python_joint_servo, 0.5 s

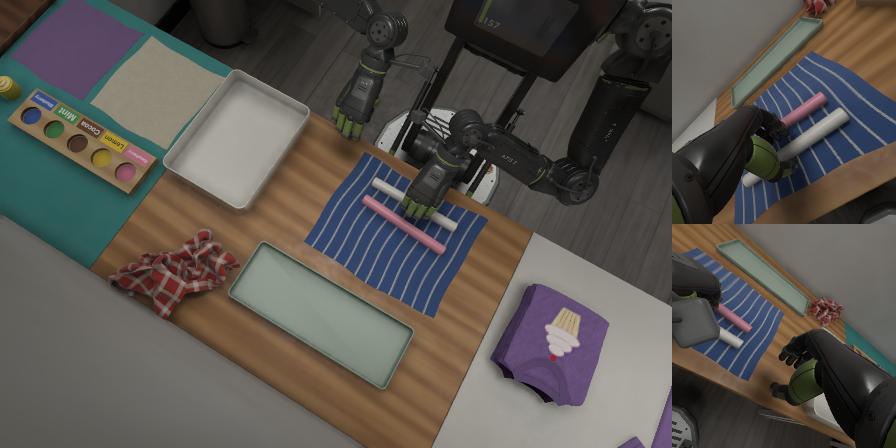R joints 77 64 -84 143 -135 84 -97, 376 -194 924, 0 3 -100, 100 -2 0, 37, tips 15 21 125, 21 73 125, 4 73 125, -12 73 122, -28 75 109. L joints 40 14 -61 113 10 -99 60, 433 -9 839, 2 0 -100, -100 9 -2, 38, tips 15 -20 124, 21 -73 126, 4 -73 125, -13 -74 122, -28 -75 109. Torso joints 393. Base. Camera 849 -14 1820, -26 -12 -96, -50 86 3
right.servo_j([1.345, 1.113, -1.473, 2.498, -2.350, 1.458, -1.695])
right.gripper.move(0.037)
right.move_thumb(0.015, 0.021, 0.125)
right.move_index(0.021, 0.073, 0.125)
right.move_middle(0.004, 0.073, 0.125)
right.move_ring(-0.012, 0.073, 0.122)
right.move_little(-0.028, 0.075, 0.109)
left.servo_j([0.701, 0.238, -1.073, 1.979, 0.174, -1.730, 1.049])
left.gripper.move(0.038)
left.move_thumb(0.015, -0.020, 0.124)
left.move_index(0.021, -0.073, 0.126)
left.move_middle(0.004, -0.073, 0.125)
left.move_ring(-0.013, -0.074, 0.122)
left.move_little(-0.028, -0.075, 0.109)
torso.move(0.393)
base.move(0.000, 0.000, 0.000)

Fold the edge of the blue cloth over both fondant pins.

right.servo_j([1.269, 0.894, -1.535, 2.417, -2.491, 1.535, -1.579])
right.move_thumb(0.015, 0.020, 0.125)
right.move_little(-0.028, 0.076, 0.109)
left.servo_j([0.643, 0.440, -0.955, 2.214, 0.272, -1.798, 1.055])
